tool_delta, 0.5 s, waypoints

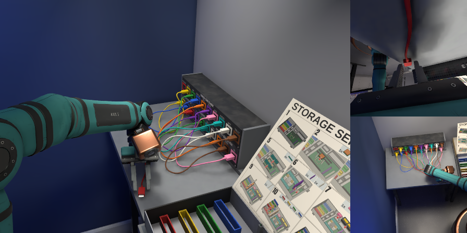R -87 619 683, 11 71 -70, 99 1 17, 29. Camera 641, 1 48 88, 100 -2 0

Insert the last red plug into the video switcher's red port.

R505500505
